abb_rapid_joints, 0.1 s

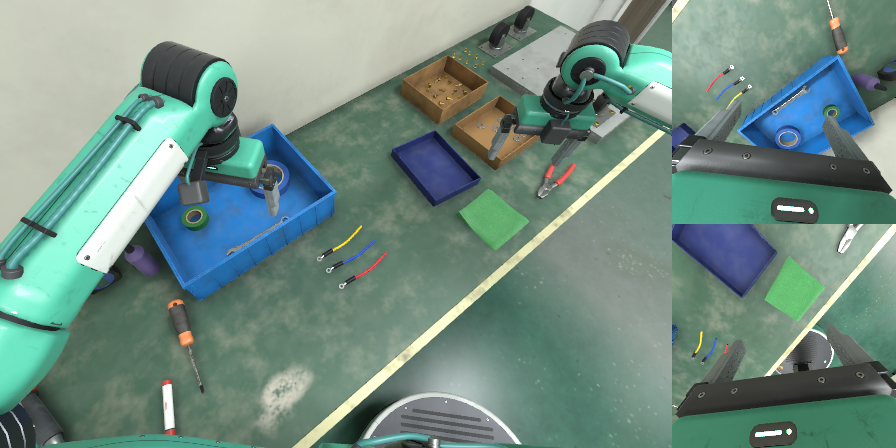R joints 100 7 -86 72 -83 98 -114, 635 48 254, 0 0 -100, 0 -100 0, 110. L joints 11 108 3 108 110 -99 15, 420 543 319, -2 2 -100, 5 100 2, 110. Torso joints 564. Camera 138 351 771, 50 6 -86, 13 -99 0
T_ROB_R: MoveAbsJ [99.6,7.2,-86.1,72.4,-82.5,97.7,-114.0], vmax, fine, tool0;
T_ROB_R: g_MoveTo 110.0;
T_ROB_L: MoveAbsJ [11.4,107.8,3.1,107.7,110.2,-99.3,14.7], vmax, fine, tool0;
T_ROB_L: g_MoveTo 110.0;
Set_torso [564.4];

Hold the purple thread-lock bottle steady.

T_ROB_R: MoveAbsJ [99.6,7.3,-86.1,72.5,-82.5,97.7,-113.9], vmax, fine, tool0;
T_ROB_L: MoveAbsJ [18.0,109.7,-6.9,109.3,105.0,-99.1,1.0], vmax, fine, tool0;
